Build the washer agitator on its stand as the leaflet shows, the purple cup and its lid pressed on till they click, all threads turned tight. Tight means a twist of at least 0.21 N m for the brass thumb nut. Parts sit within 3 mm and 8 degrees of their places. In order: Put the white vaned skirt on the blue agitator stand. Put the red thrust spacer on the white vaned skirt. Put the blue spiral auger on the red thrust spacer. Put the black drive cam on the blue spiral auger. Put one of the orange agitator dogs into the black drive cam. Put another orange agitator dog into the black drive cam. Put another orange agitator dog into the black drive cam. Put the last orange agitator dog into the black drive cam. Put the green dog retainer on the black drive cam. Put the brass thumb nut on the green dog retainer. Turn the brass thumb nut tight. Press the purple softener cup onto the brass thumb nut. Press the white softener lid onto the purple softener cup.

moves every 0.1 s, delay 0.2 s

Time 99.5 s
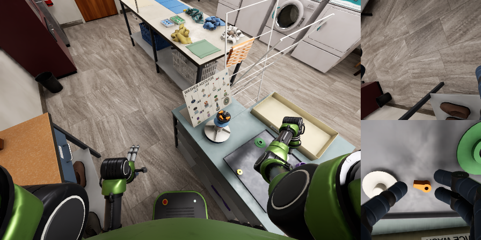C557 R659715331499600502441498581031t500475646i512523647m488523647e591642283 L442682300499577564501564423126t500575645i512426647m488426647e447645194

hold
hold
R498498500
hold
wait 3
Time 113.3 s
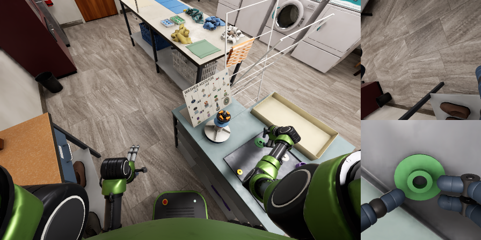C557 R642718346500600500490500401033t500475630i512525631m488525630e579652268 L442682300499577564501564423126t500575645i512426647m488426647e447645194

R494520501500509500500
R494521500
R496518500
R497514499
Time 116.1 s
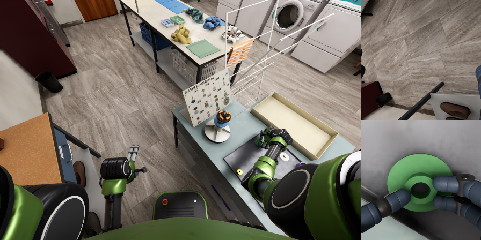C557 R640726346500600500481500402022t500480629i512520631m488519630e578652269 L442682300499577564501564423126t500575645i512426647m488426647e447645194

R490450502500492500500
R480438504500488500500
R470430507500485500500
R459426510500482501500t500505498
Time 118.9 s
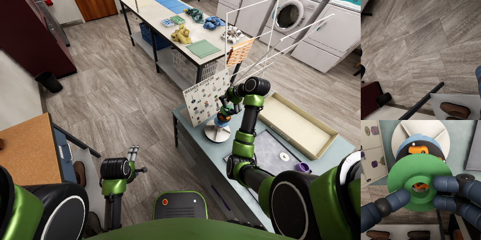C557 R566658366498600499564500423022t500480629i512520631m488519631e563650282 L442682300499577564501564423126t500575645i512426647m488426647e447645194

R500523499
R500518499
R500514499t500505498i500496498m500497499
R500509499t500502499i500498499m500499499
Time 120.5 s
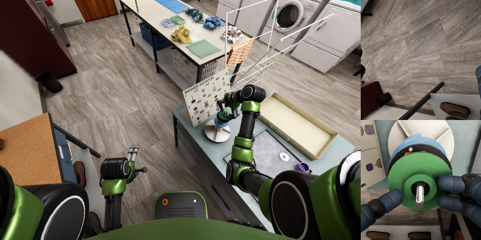C557 R566666366497600499564501423035t500473629i512526631m488525631e562651278 L442682300499577564501564423126t500575645i512426647m488426647e447645194

hold
hold
hold
hold
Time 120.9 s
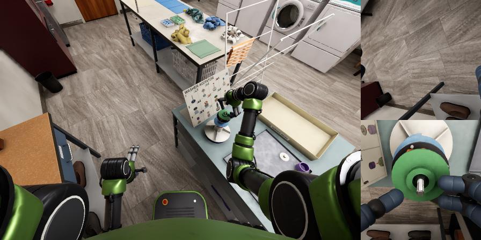C557 R566663366497600499564501423035t500473629i512526631m488525631e563651280 L442682300499577564501564423126t500575645i512426647m488426647e447645194

hold
Rt500494506i500506505m500506505
Rt500479515i500520514m500521514
Rt500462516i500537516m500538516
Rt500462510i500541510m500541510
Rt500475503
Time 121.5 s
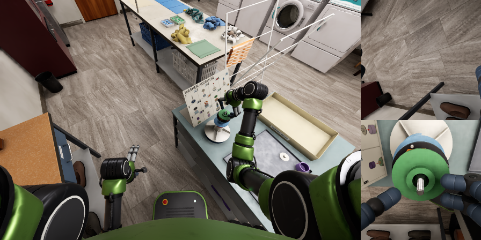C557 R566663366497600499564501423049t500466636i512532637m488532637e563651280 L442682300499577564501564423126t500575645i512426647m488426647e447645194

Ri500514499m500513499
Rt500494499
Rt500496499
R500498499t500498499i500499500
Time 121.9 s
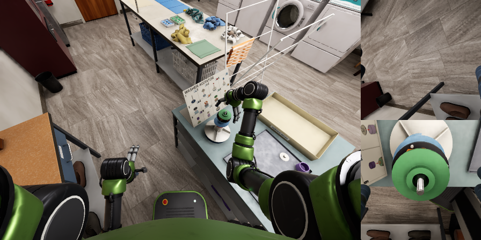C557 R566663366497600499564501423126t500429646i512573647m488573647e563651280 L442682300499577564501564423126t500575645i512426647m488426647e447645194

R500488499
R501476496t500504500i500496500m500496500
R505464486500499500500t500512500i500489500m500488500
R510461471500497500500t500512500i500489500m500488500
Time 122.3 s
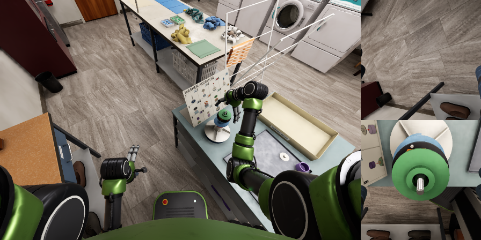C557 R566662366497600499564501423126t500426645i512573647m488573647e563650280 L442682300499577564501564423126t500575645i512426647m488426647e447645194

R519479451500495500500t500511500i500490500m500489500
R526503434500494499500t500511500i500490500m500489500
R530530424500493499500t500512500i500490500m500489500
R530546423500493499500t500511500i500490500m500489500
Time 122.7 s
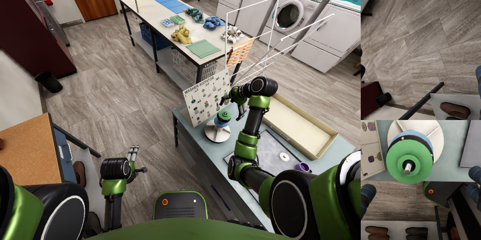C557 R570652357497600500566501425103t500440646i512560647m488559647e565651277 L442682300499577564501564423126t500575645i512426647m488426647e448645193

R528556426500493499500t500511500i500490500m500489500
R526562430500492499500t500511500i500490500m500489500
R525566433500492499500t500512500i500489500m500489500
R524569435500492499500t500512500i500489500m500488500
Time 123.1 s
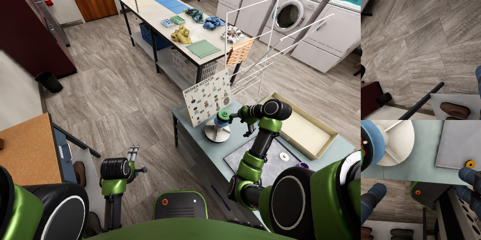C557 R578663336498600500571501430080t500452646i512550647m488548647e562656260 L442682300499577564501564423126t500575645i512426647m488426647e447645194

R523572438500493499500t500512500i500489500m500488500
R522574441500493499500t500511500i500488500m500488500
R520574447500493499500t500505500i500488500m500494500
R517571454500494499500t500504500i500494500m500495500
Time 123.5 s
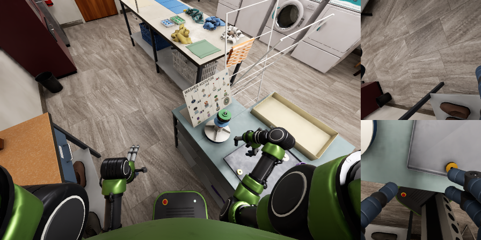C557 R586685316499600500577501436053t500466646i512537647m488534647e551658240 L442682300499577564501564423126t500575645i512426647m488426647e447645194

R512562466i500498499m500498499
R508549478499497499500t500506499i500497499m500495499
R504531488t500501500i500498500m500499500
Ri500498500
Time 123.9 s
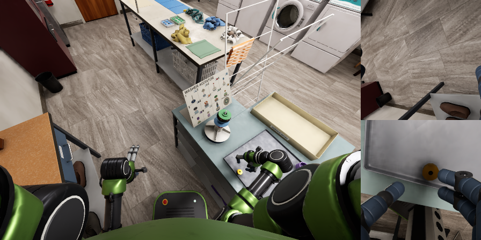C557 R592707301499600501581501441038t500472646i512528647m488527647e542656234 L442682300499577564501564423126t500575645i512426647m488426647e447645194

R500506498500500499500
Rt500499500
hold
R500499500
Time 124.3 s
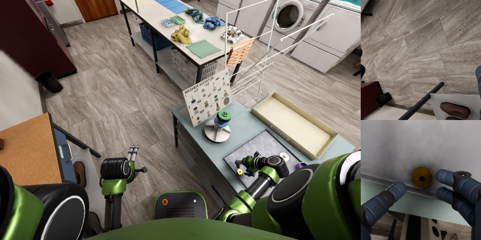C557 R593715298500600500582500442035t500474646i512526647m488526647e541656234 L442682300499577564501564423126t500575645i512426647m488426647e447645194

hold
hold
hold
R501500500
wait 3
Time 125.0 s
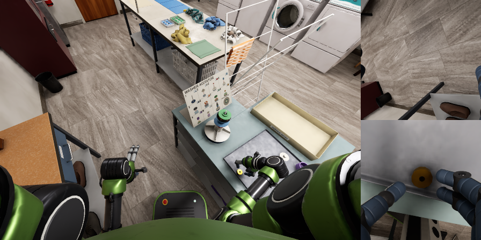C557 R593715298500600500582500442035t500473646i512526647m488526647e541656234 L442682300499577564501564423126t500575645i512426647m488426647e447645194

R498507499500495500500
R497515498500491500500
R496521496500491500500
R497521496
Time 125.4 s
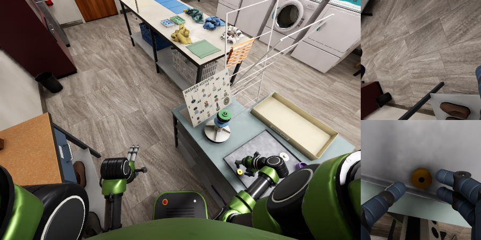C557 R593717298500600500584500445035t500473646i512526647m488526647e541656234 L442682300499577564501564423126t500575645i512426647m488426647e447645194

R497519496
R498515498
R499510499
hold
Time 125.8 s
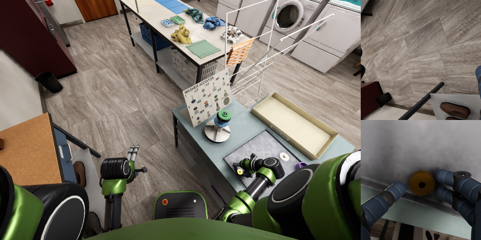C557 R592723297500600500586500449035t500473646i512526647m488526647e541656234 L442682300499577564501564423126t500575645i512426647m488426647e447645194

hold
Rt500505500i500496500m500496500
Rt500512500i500488500m500488500
Rt500507500i500494500m500494500
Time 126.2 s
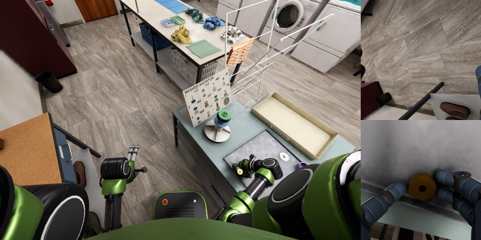C557 R592724297500600500586500449034t500474646i512525647m488525647e541656234 L442682300499577564501564423126t500575645i512426647m488426647e447645194

Rt500504499i500497499m500496499
Rt500506497i500497498m500495498
Ri500496498
Rt500505498i500497499
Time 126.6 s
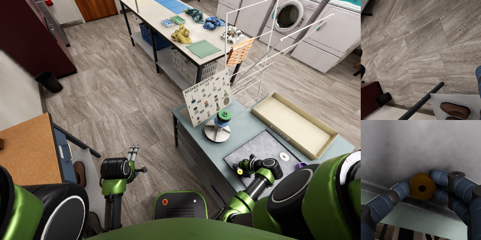C557 R592724297500600500586500449024t500479646i512520647m488521647e541656234 L442682300499577564501564423126t500575645i512426647m488426647e447645194

hold
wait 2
R500488500
R499476503
R496460509
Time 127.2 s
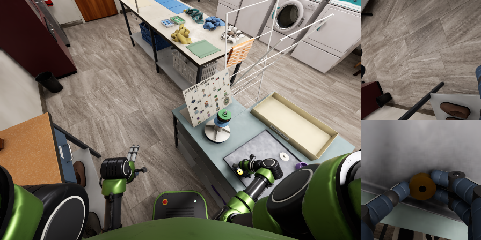C557 R592724297500600500586500449023t500480645i512520646m488521647e541656234 L442682300499577564501564423126t500575645i512426647m488426647e447645194

R493448518500499500500
R488436530500498500500m500494498
R484429542t500506498i500496499
R480426551502499500500t500507498m500493498
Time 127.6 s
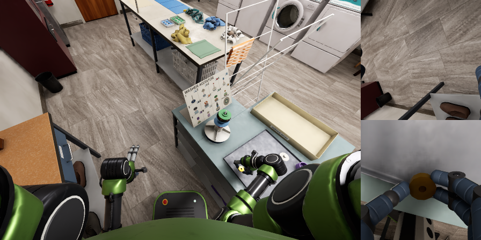C557 R591712300500600500586500450023t500480645i512520646m488521647e542656234 L442682300499577564501564423126t500575645i512426647m488426647e447645194

R478427557503500500500
R476429560505500501500t500508497i500494498m500492497
R475432563505501501500
R474434565506501502500
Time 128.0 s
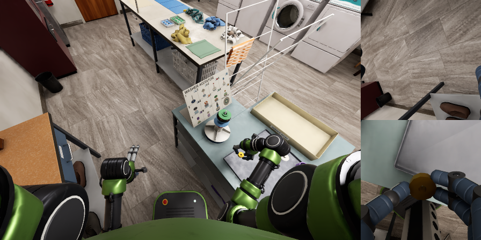C557 R585690316501600502587500451023t500480645i512520646m488521647e550658238 L442682300499577564501564423126t500575645i512426647m488426647e447645194

R474437567505501502500
R473439569505500503500
R472443571503498502500
R472450571500496501500
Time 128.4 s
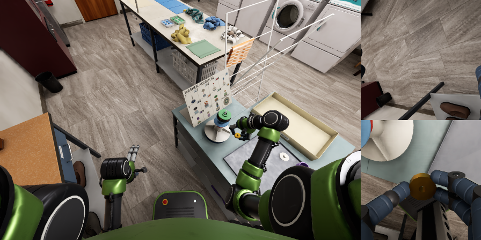C557 R577669337500600507587504450022t500480645i512519646m488520646e559657254 L442682300499577564501564423126t500575645i512426647m488426647e447645194

R473459568497495500500
R477477556494494499500
R483494541493494498500
R490503523
